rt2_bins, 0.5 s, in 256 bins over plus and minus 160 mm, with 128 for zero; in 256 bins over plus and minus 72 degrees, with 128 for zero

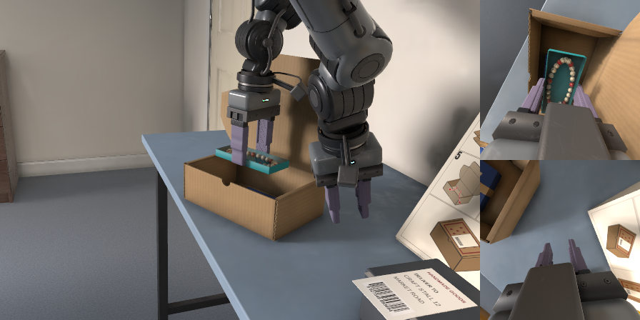R 412 -246 83, 26 22 -94, 97 -10 24, 34. L 281 -62 111, -1 0 -100, 75 67 -1, 58. Base. Camera 159 -858 382, 12 94 -33, 99 -11 5

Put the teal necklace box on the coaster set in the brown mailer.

0 128 128 128 128 128 128 163 130 125 128 128 128 127 125 128 128 128
